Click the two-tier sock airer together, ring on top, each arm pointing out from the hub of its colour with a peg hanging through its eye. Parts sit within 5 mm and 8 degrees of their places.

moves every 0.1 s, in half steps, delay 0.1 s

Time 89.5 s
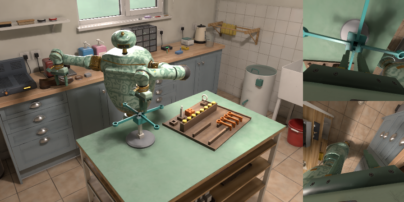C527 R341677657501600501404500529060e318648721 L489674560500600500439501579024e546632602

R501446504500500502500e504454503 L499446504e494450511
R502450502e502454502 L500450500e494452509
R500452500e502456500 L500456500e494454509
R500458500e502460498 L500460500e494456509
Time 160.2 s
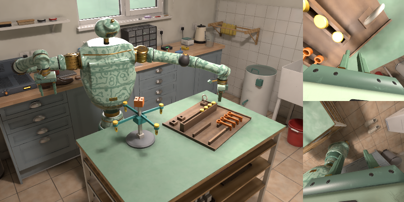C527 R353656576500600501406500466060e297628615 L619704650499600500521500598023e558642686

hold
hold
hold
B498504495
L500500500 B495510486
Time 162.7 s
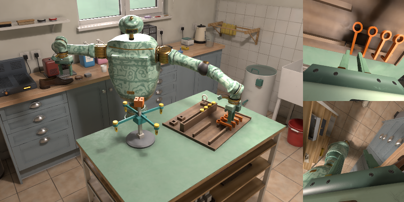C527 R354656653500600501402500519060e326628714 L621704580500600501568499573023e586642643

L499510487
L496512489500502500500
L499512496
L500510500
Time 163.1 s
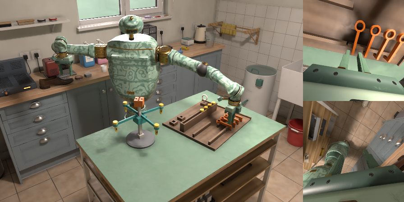C527 R354656652500600501402500519060e326628714 L621706578500600501569499573023e584643640

L502506502
hold
hold
hold
L502508500
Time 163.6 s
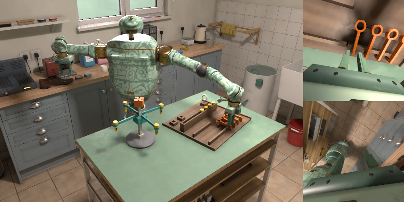C527 R354656652500600501402500519060e326628714 L621708578500600501569499572023e583644639

L504518501
L502522498
L500522498
L500516500
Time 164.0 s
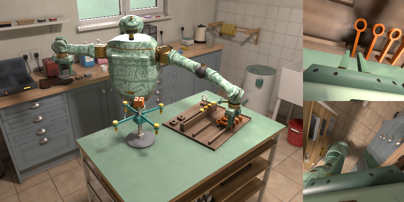C527 R354656652500600501402500519060e326628714 L621711578500600501569499573023e581645637

L500506500500500500477
hold
L500498500
hold
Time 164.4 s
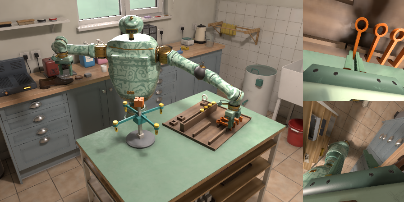C527 R354656652500600501402500519060e326628714 L621713578500600501569499572007e579647636

L500496500
L500484500
L496468501
L473450502498498500500
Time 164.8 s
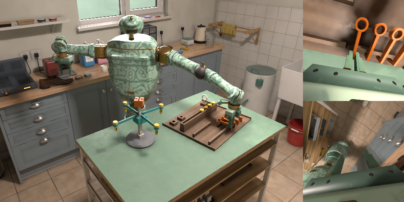C527 R354656652500600501402500519060e326628714 L621711578500600501569499572007e580646636

L446436503500494500500
L419434507502490502500
L396438507502486502500
L385442504502486502500
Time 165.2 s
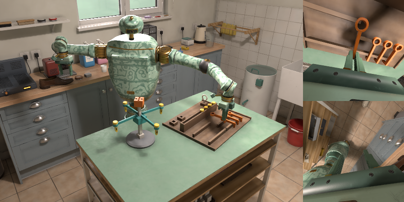C527 R354656653500600501402500519060e326628714 L607698579501600500565499576007e589640647

L385444504501486504500
L385444502502486502500
L386444498502486502500
L383442494502486502500e482488468
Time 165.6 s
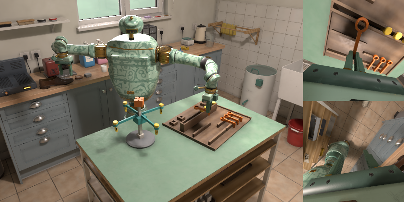C527 R354656653500600501402500519060e326628714 L582686579501600500556500583007e592637651

L383442492502486502500e476484458
L384442490502484500500
L384442490502484500500
L384442486502486500500
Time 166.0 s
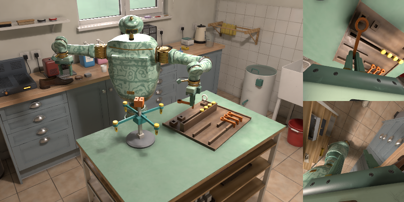C527 R354656652500600501402500519060e326628714 L557673577501600500546500589007e587634643

L387444484500486502500
L388444480500486502500
L388442479500486500500
L388442477500486500500
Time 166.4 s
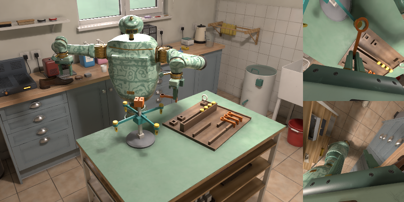C527 R354656652500600501402500519060e326628714 L531661573500600500536500593007e575627629

L389444475500486500500
L391444473500486502500
L392444471500486502500
L392444467498486500500
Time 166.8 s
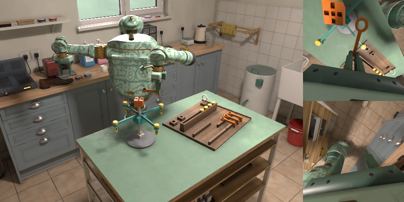C527 R354656652500600501402500519060e326628714 L507648567500600501525499597007e555616618

L393448465498486500500
L405464468498488502500
L422484473498490502500
L451510481
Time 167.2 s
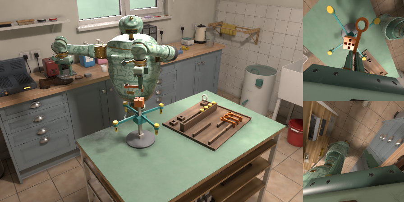C527 R353656652500600501402500519060e326628714 L484639559501600501515499599007e528607613

L477530491498498500500
L495530497
L500520498500500502500
L500512500
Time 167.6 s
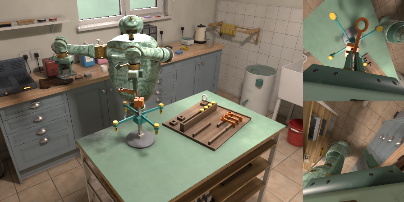C527 R354656652500600501402500519060e326628714 L479643557501600500513500599007e520609613

hold
L502502500
L502502500
hold
